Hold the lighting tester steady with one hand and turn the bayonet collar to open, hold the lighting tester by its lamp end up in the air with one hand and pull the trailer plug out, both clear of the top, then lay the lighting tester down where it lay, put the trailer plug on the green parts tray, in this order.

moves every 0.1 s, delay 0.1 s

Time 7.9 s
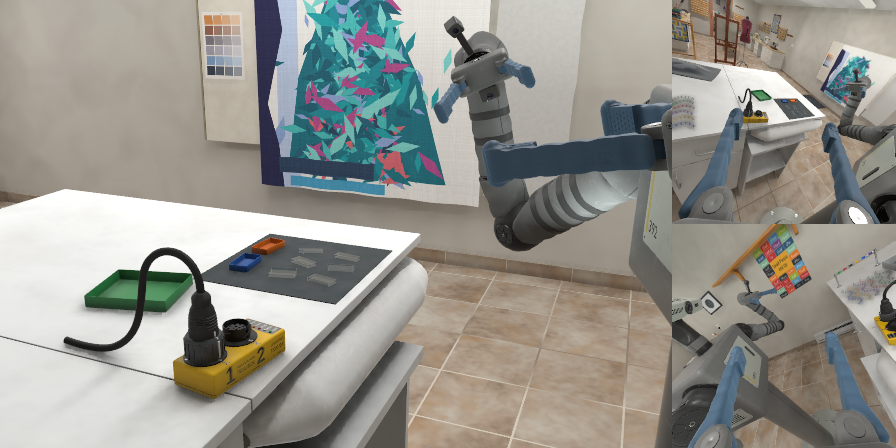C517 R555530510483515403412541522124e589600567 L543524386448520583582486555124e558592322

hold
R497501499501500500500 L497501501499501500500
R494504498502500500500 L493504503498502500500
R485509494504501500500 L484509507496504500500
R476515491506501501500 L473515512494506500500
R465522487509502501500 L461521517492509500500
R456527484512502502500 L451526521489511500500e503505502
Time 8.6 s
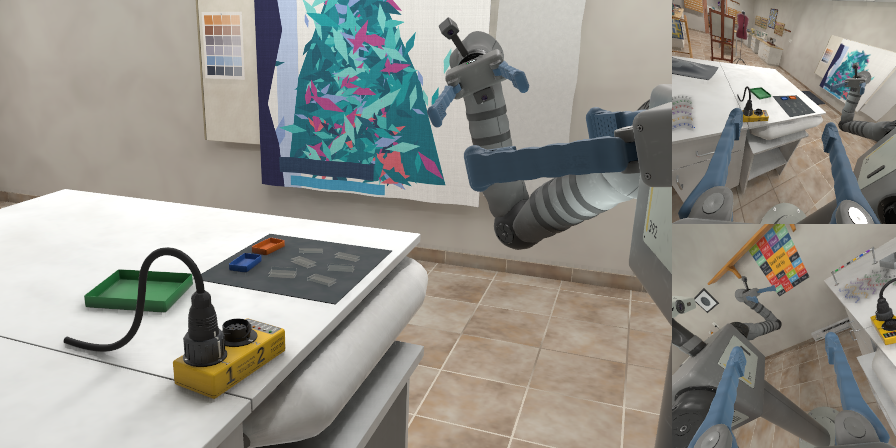C517 R552532508482519403412541524124e589599567 L539526388452524584585488552124e559593323

R451531482514503502500 L446530524488513500500e499499500
R448533481515503502500 L443532525487513500500e494492498
R447534481515503502500 L442533526487513500500e490487498
R447534481515503502500 L442533526487513501500e485482499
R447534481515503502500 L442533526487513501500e479479501
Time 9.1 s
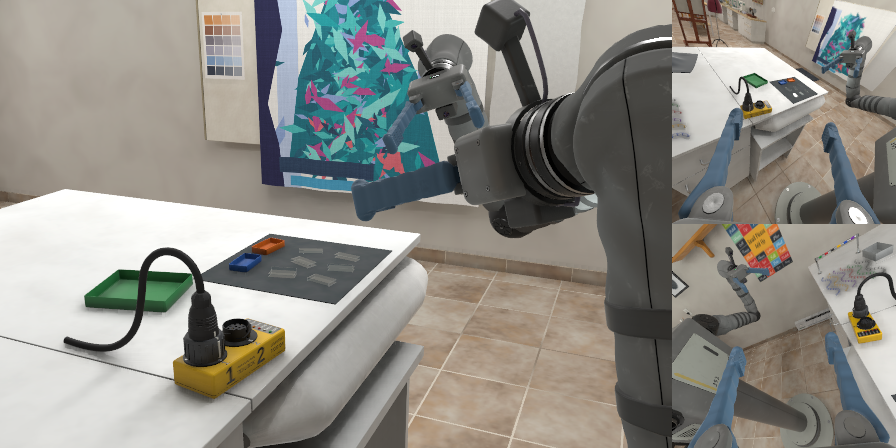C517 R533544501480535409412533533124e586593570 L518537397467538587593494537124e559592323

R448535481515504502500 L443534526487513501500e475476505
R448535482514504502500 L443534526487512501500e471475510
R448536482514504502500 L443534526487512501500e467474515
R449536482514503502500 L444535526487512501500e465474520
R449537482514503502500 L444535527487512500500e463474525
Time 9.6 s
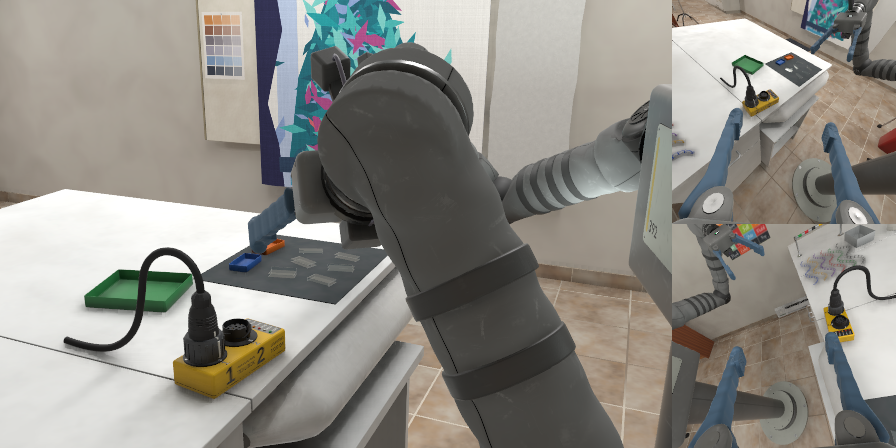C517 R512558494476552418412524541124e577587569 L495551407484553583598500519124e548582325

R450537482514503502500 L445536527488512501500e463473530
R450538483514503502500 L446536528488512501500e462472535
R450539483514503502500 L447537528488512501500e463472539
R451540483514503503500 L448538529487512501500
R453541484514503503500 L450539530488511501500
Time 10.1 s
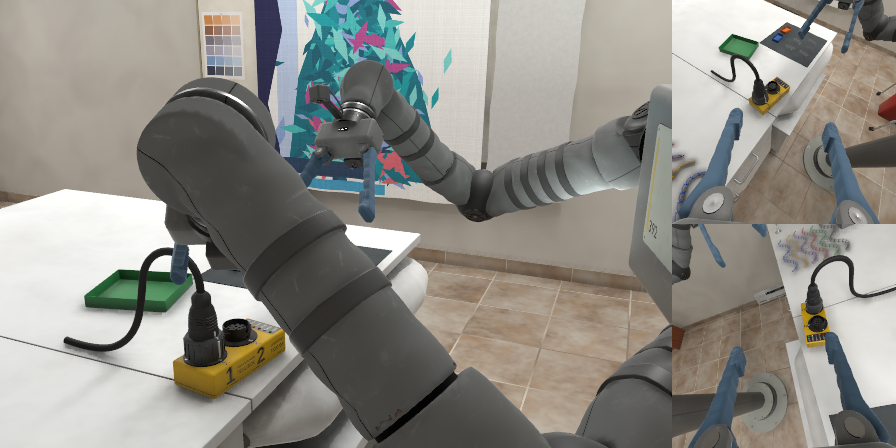C517 R492573486473566430413514547124e566582562 L473565418499566575600501501124e533571337

R456543485513503502500e478499475 L452540531488511501500
R460542486511503502500 L458539530490509501500
R466541488509503502500 L465538529491508502500
R474536491508502502500 L474534525493506502500
R482532494 L482529522495504502500
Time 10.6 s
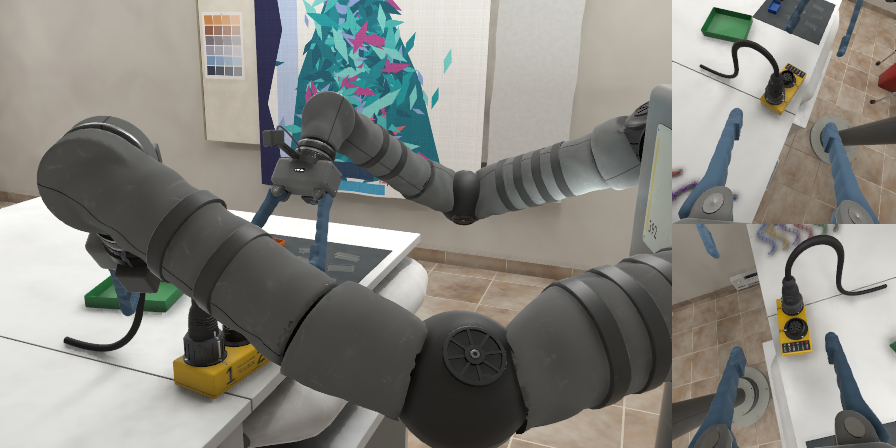C517 R475590481470576443414504551124e558582553 L455581430510577563599500485124e521560357

R489525497504501501500 L489522517497502501500
R494519499 L495516513
R498511499 L498510508
L499505504499500501500
R500502500
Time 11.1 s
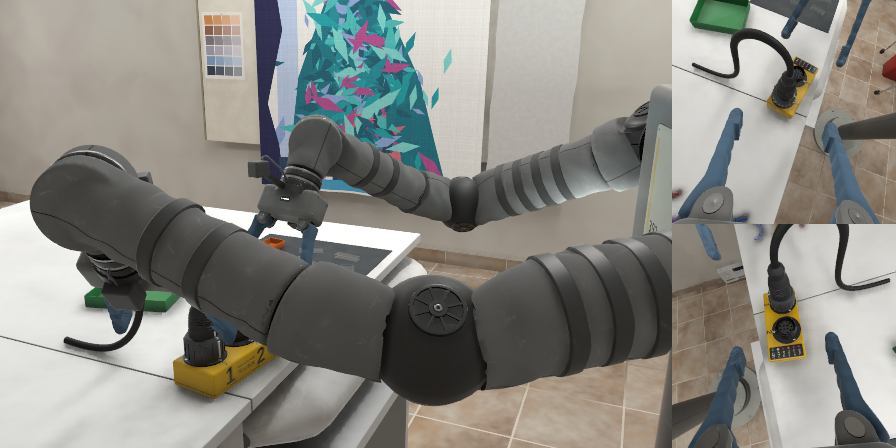C517 R470599479468579448415500552124e557584550 L451590437512579560598500481124e518559367

hold
hold
R500502500 L501501502500500500460
R498509497 L502508513500500500460
R496519494500501500468 L505517526500500500460
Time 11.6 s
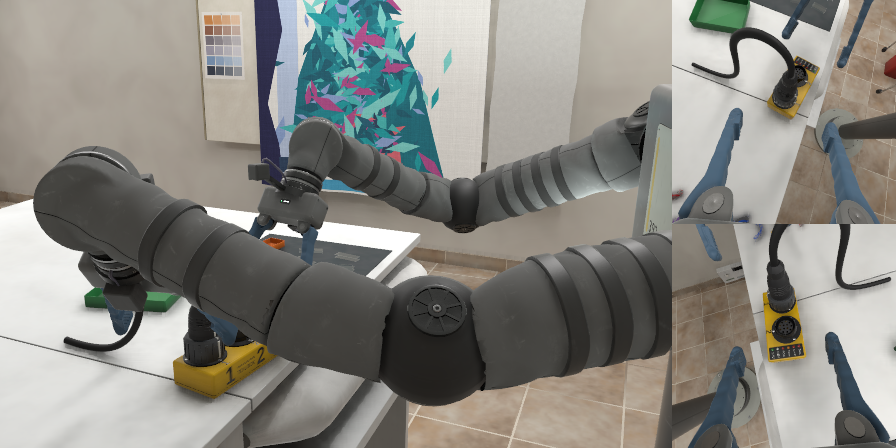C517 R470600479468579448415500553124e557584550 L450591437511580559598500481124e518559368

R494528491 L507526538
R494533491e504519487 L508531544500500500466e501522527
R494533491 L508531543
R495531492 L507530539
R496524494 L505523529
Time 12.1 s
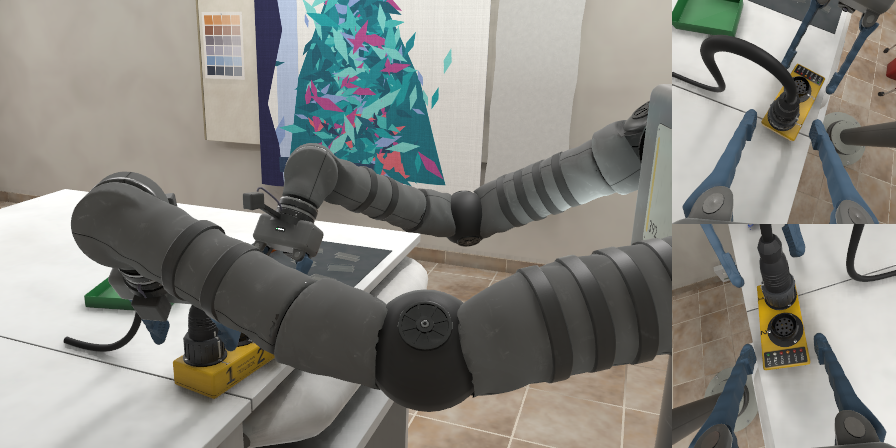C517 R468611476468579448415500553092e558589546 L453601452512580559598500481084e518565375

R498517495 L504517519
L502509511
hold
hold
R500501500500500500460 L500501500500501500460
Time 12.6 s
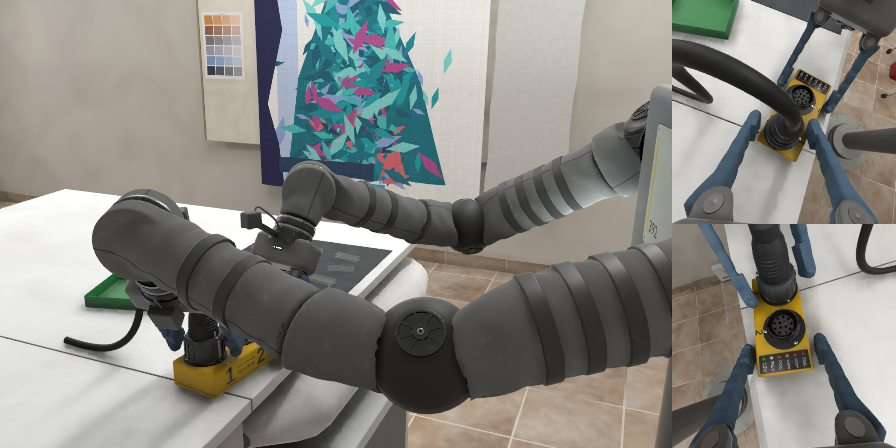C517 R467617474467579448415500553092e559592544 L454607459511580559598500481072e519569380

R500500500500500500460 L500500500500501500460
R500500500500500500460 L500500500500500500460
R500500500 L500500500500500500490
R500500500500500500460 L500500500500500500490
R500500500500500500490 L500500500500500500490
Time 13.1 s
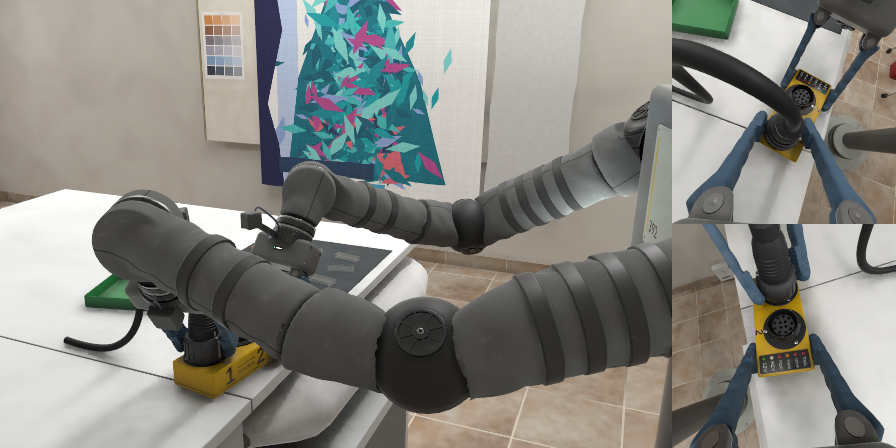C517 R467617474467579448415500553075e559592544 L454607459512580559598500481053e519569380

R500500500500500500490
R500500500500500500490
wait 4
L500500500500496500500
L499500500500490500500
L499500500500484500500
L498500500500479500500
L498500500500477500500
